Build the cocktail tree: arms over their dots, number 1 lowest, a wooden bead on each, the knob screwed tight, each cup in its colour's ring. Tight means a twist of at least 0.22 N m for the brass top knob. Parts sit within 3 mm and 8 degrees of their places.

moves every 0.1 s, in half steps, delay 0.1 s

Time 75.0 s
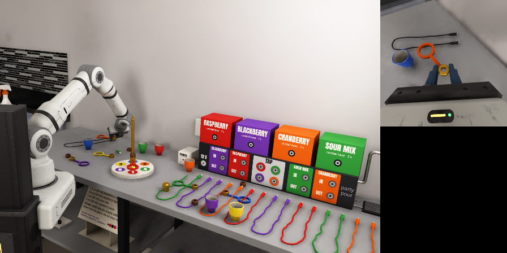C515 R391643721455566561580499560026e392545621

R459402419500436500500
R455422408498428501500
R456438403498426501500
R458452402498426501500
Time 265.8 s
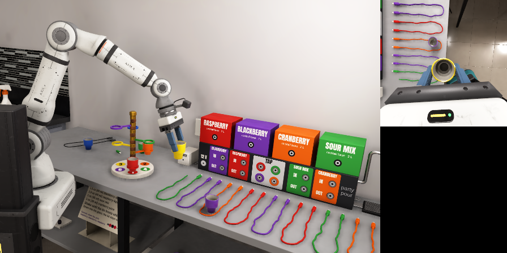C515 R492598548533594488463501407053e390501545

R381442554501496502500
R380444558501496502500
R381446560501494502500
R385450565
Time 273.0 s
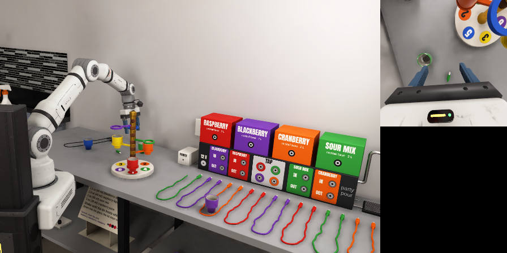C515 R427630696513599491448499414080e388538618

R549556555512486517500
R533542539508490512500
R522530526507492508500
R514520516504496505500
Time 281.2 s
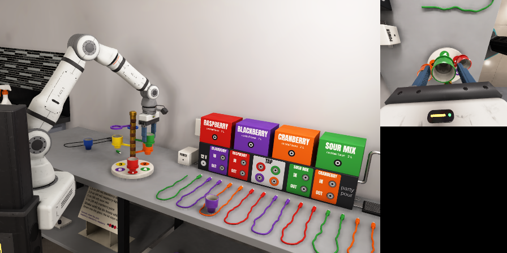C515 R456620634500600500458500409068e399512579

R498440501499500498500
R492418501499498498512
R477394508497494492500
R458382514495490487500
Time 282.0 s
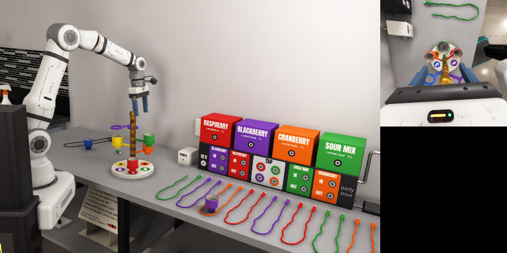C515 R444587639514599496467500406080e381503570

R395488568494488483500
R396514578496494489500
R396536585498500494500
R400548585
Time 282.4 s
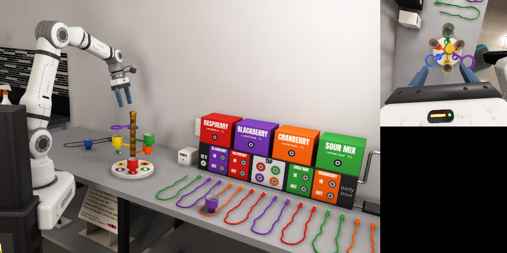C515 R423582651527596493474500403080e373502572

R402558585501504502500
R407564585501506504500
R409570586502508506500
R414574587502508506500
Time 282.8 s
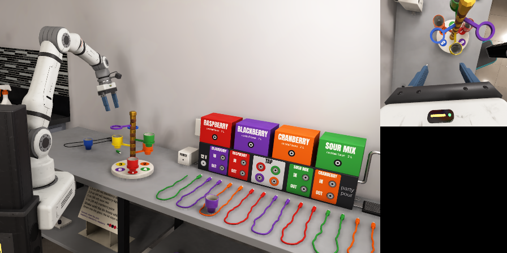C515 R403593669528596492472500404080e369507587

R415576584504508505500
R415578584505508507500
R415578584503508508500
R417580584503508508500
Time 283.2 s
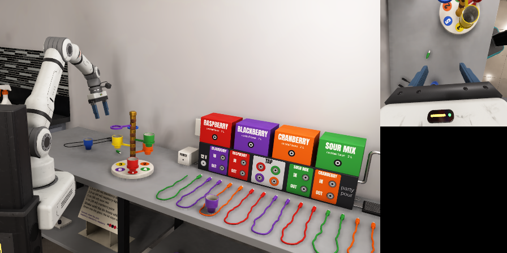C515 R385608686524597492466500406080e365518604

R419584583503508508500
R422586580505508507500
R430586573504508505500
R437584564504506505500
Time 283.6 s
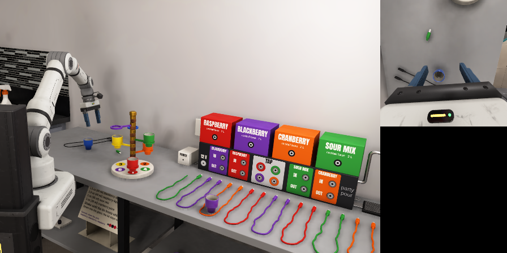C515 R368625702519598491461500408080e359534620

R455570547504504505500
R473554531503504503500
R489534517
R494524508
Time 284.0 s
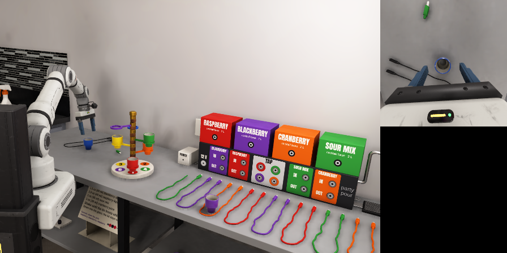C515 R358639712517598492458500409080e355548630

R498514505
R500508500
hold
R502500499
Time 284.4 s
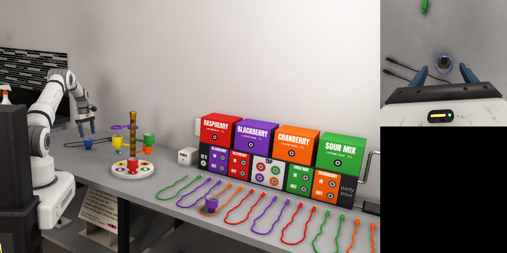C515 R357643713517598493457500410080e354551631

hold
hold
hold
R499512498501500502500
R500526500499500503486
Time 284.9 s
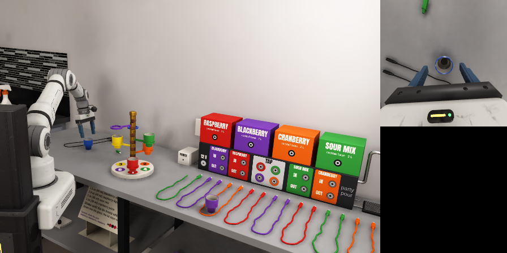C515 R358643713516598493457500410080e354551631

R502542499
R500546500
R499540498
R500528500
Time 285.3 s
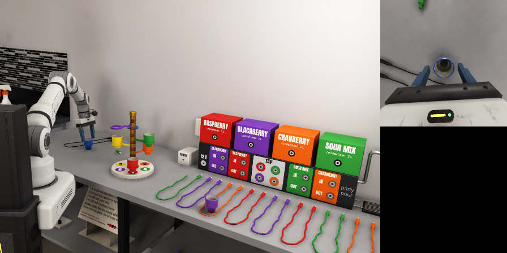C515 R358650713515598492457499410066e355555633

R500518500
R500510500
hold
hold
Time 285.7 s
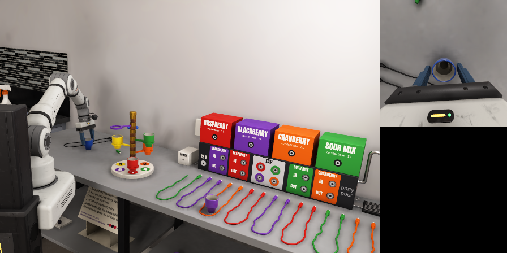C515 R358655713515598492457499410066e355557634

R500500500500500500481
hold
hold
hold
hold
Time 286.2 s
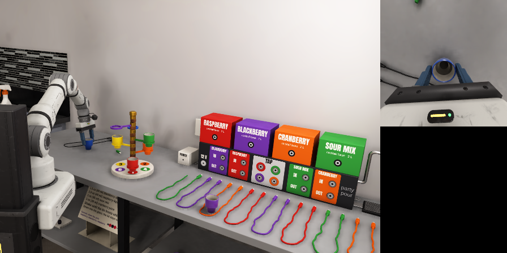C515 R358655713515598492457499410054e355557634

hold
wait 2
R502492499500500500490
R503484497
R513474489
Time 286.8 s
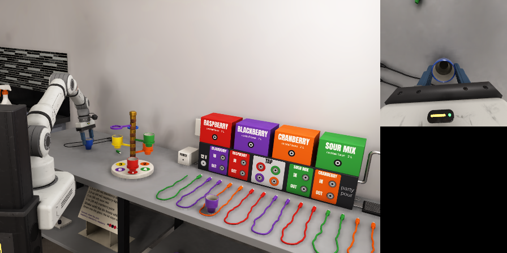C515 R358654713515598492457499410052e355557634

R528466478
R549452464
R566440452
R579430441
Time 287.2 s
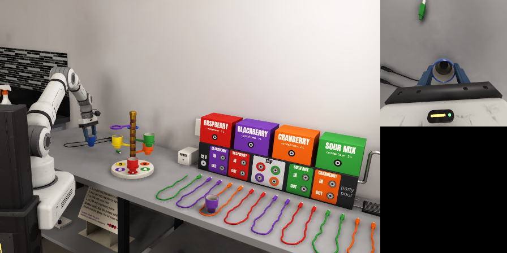C515 R365647708515599492457500410052e357549630

R585426435500502500500
R589424433
R589424433
R590424435
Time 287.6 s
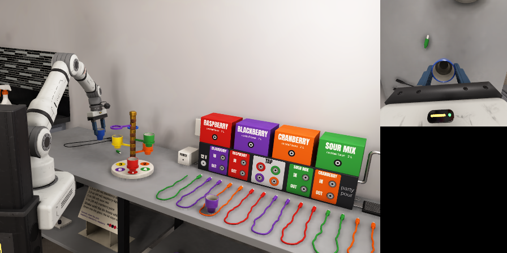C515 R382632696515599493456500410052e366533619

R590422437
R590420437
R590420437
R590422437
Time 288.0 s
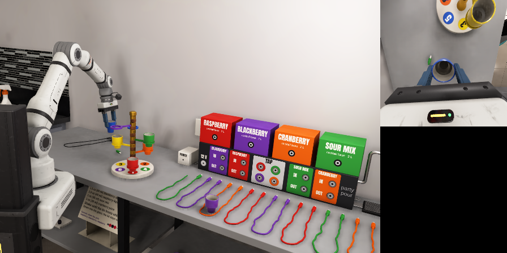C515 R400617683515599493456500410052e373521606

R590426437
R584436443499498498500
R574450451
R556468461
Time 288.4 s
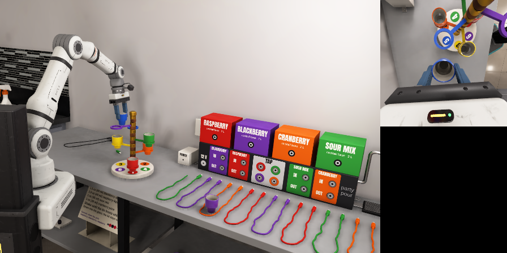C515 R418603671515599493457500410052e378513594

R543484472
R528494482
R518500490
R511502494
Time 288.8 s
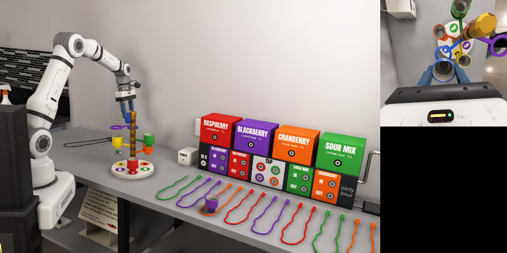C515 R426599666515599492457500410052e381511590

R505502496
hold
R500500500
hold
hold
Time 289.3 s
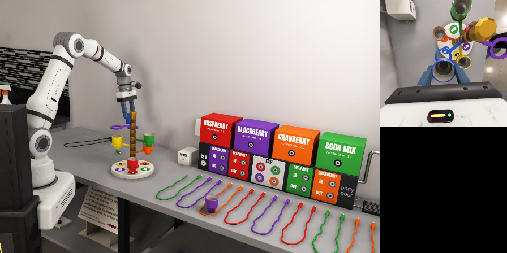C515 R427600665516598492457500410052e382511589

hold
R509500495
R518504492
R524508490
R524512490
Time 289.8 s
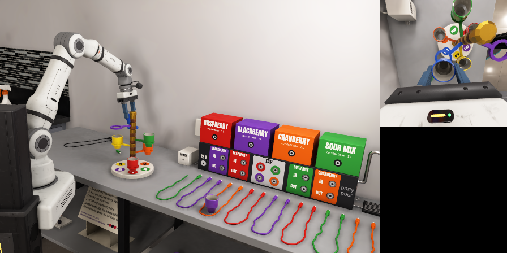C515 R429600664516598492457500410052e382511589

R516518492
R507524495
R500526500
R498526501
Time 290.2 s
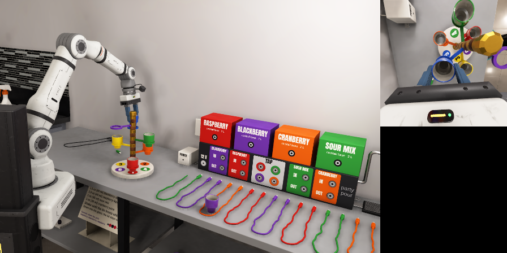C515 R432604663516598492457500410052e384512590

R500524500
R500520500
R499512498
R499506498
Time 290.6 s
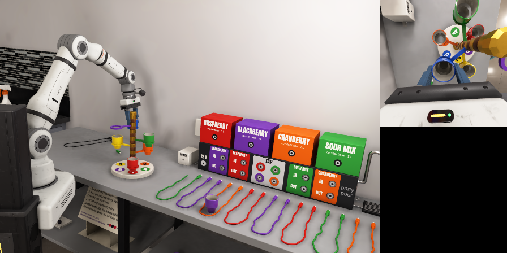C515 R432609663516598492457500410052e385513591

R500502500
hold
R500500500
hold
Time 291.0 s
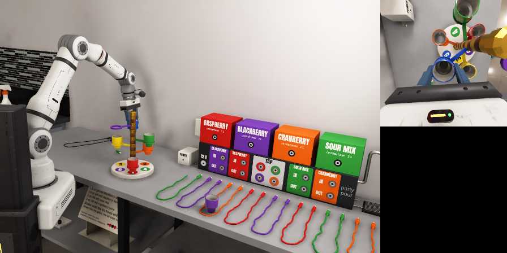C515 R432610663516598492457500410052e385513591

hold
R500500500500500500516
hold
hold
hold
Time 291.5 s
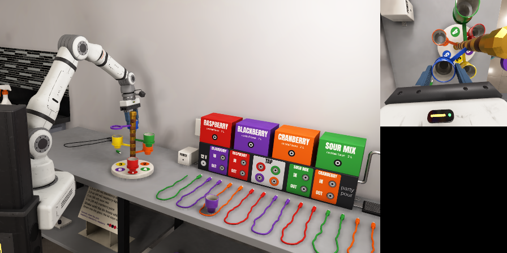C515 R432610663516598492457500410062e385513591

hold
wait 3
R498488501
R496472501
R492444503
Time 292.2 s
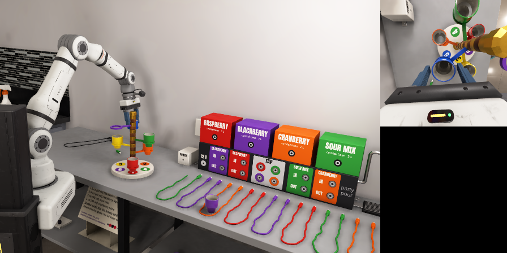C515 R432609663516598492457500410068e385513591

R490420501500500500512
R495394493
R507386477499502498500
R527400450498506494500
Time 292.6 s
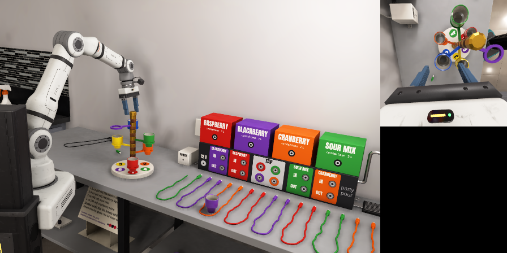C515 R430591663516598493457500410078e382510587

R549426428495508493500
R570458408493508492500
R582484395492508490500
R587508390494510489500
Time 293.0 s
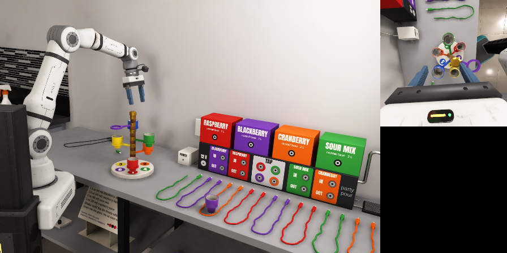C515 R441578647520597489453500412080e381505577

R587520391495508491500
R588530393495506493500
R587536398495504493500
R586542398
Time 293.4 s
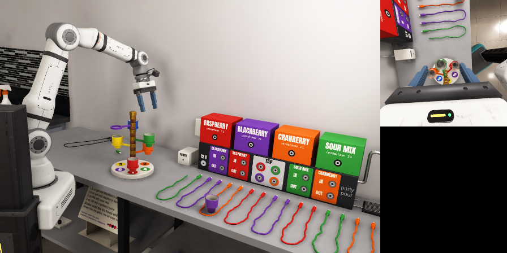C515 R459583626525596485448500414080e383503569

R584546401
R587552402
R586554405500500500500
R584556405501498502500
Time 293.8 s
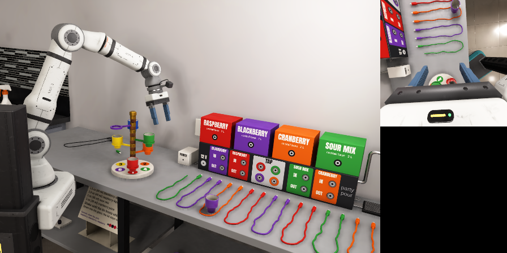C515 R476592606526595484448500415080e389503564

R584558407
R585562409503496503500
R584564412503496503500
R581566411504494505500
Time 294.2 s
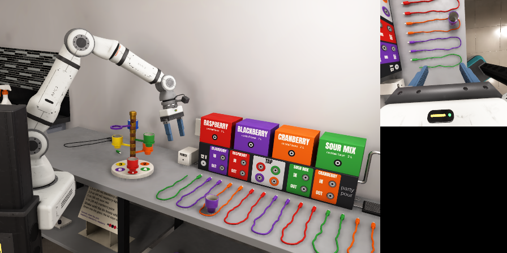C515 R493604587524596486450500414080e401507561

R580566413502494506500
R580570413502494506500
R581572415502494506500
R579574416504494505500
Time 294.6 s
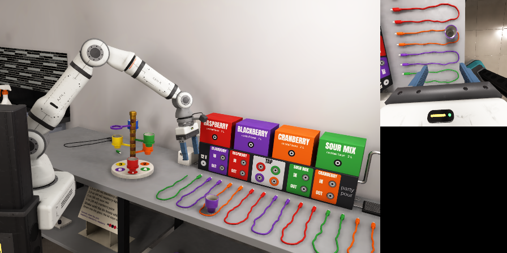C515 R509618570520597489453500412080e416515557

R577574416504496505500
R569574425503496503500
R559570437501496504500
R542558456501496502500
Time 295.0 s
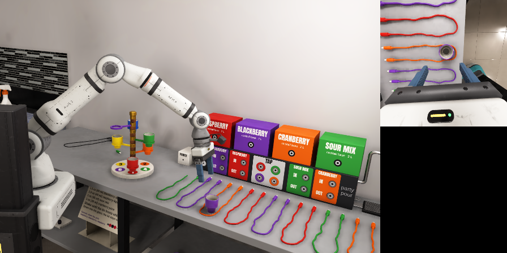C515 R524633554516598492456500410080e432528550

R528546471
R516530484
R508520493500500500500
R504512499
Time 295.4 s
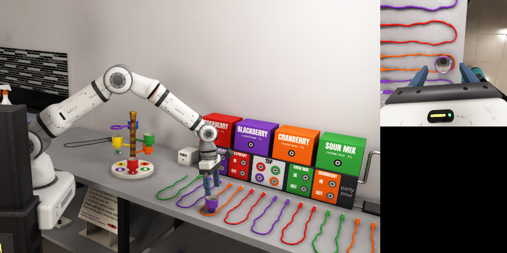C515 R530642548516599493457500410080e440536547

R500508500
hold
hold
hold
hold
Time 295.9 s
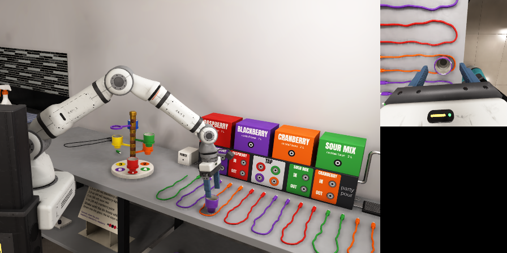C515 R530643548515599493457500410080e441538546

hold
R499512503
R499528504500500500486
R500542506
R499546504
R499540503
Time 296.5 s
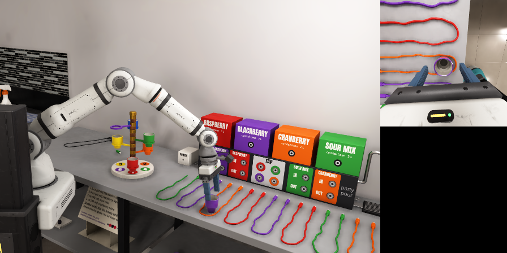C515 R530648549515599493457500410079e442540547

R498530501
R500518500
R500510500
hold
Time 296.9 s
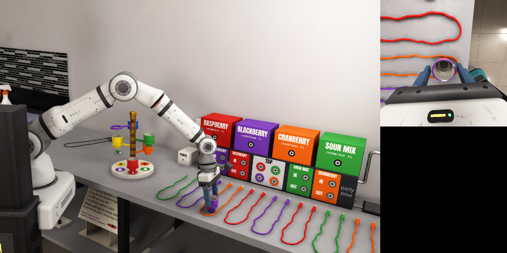C515 R529654549515599493457500410066e444543547

hold
R500500500500500500481
hold
hold
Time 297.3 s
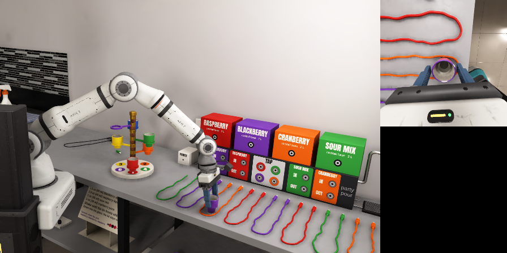C515 R530655549515599493457500410060e445543547

hold
hold
hold
hold
R500500500500500500490
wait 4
R498488501
R495476504
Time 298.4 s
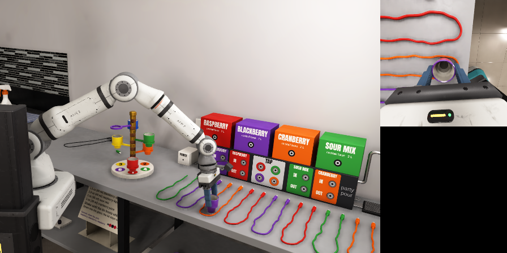C515 R530655549515599493457500410053e445543547

R477460514
R457450528500502500500
R432436543500504500500
R415428553500506500500
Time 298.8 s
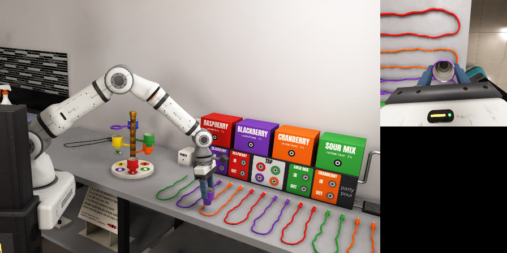C515 R524647553516598493456500410053e440537548

R403426561
R398426565500504500500
R396428566501506502500
R396428566501506502500
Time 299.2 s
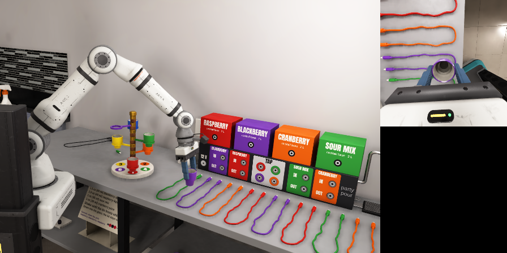C515 R505632565516598492454500411053e424520553

R396430566499504503500
R394432566
R392436567501502502500
R392436567
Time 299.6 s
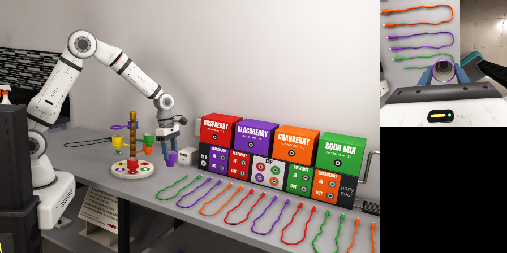C515 R483618578516598491451500413053e405508557

R392438567
R392440567
R390442568
R391444570501498502500
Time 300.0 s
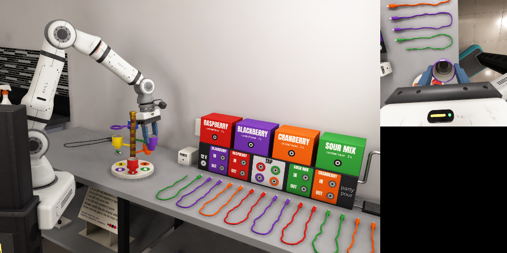C515 R462606591516598491451500413053e386501556

R389446570501496502500
R387450571501494502500
R388452573501494502500
R388456575501494502500
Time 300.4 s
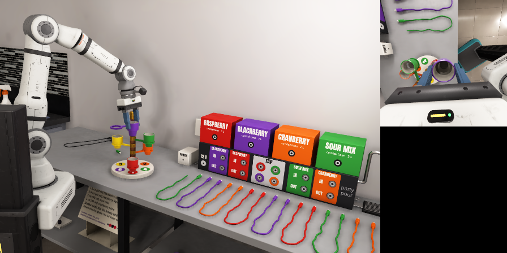C515 R439595605516598492453500412053e371497552

R396466574501494502500
R408478572
R430490560501496502500
R451500547
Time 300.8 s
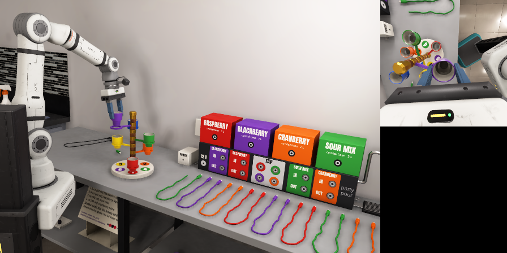C515 R419589619516598492456500410053e365497549

R473508533
R486510522500500500500
R494508513
R496504506
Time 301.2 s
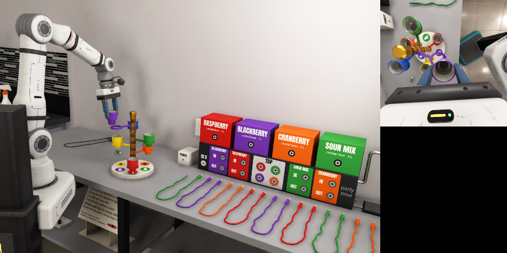C515 R414591625516598492457500410053e365497552

hold
R500500500
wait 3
R510500503
R520502508
